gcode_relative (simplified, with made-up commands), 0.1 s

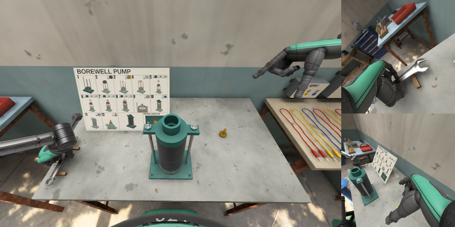R 406 -287 343, -31 45 -84, 82 57 1, 70, tips 15 -12 123, 16 101 125, 7 44 74, -10 41 66, -21 39 60. L 338 450 15, -1 7 -100, 2 -100 -7, 5, tips 18 -33 106, 18 -60 108, 6 -45 63, -10 -42 56, -22 -42 51. Base. Head 0 45. Camera 100 0 553, 68 0 -74, 0 -100 0

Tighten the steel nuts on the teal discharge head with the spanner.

T1 G91 G1 X0.0 Y0.0 Z0.0 A0.0 B0.0 C0.0 S69.3
T2 G91 G1 X0.0 Y0.0 Z0.0 A0.0 B0.0 C0.0 S0.0
